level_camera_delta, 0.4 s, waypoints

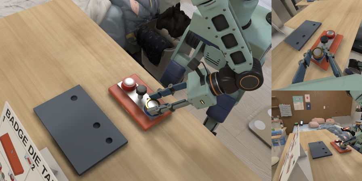R 116 679 491, -76 64 9, 13 0 99, 45. Camera 751, 6 78 62, 100 -8 0

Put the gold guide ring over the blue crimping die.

R500502500500500499511
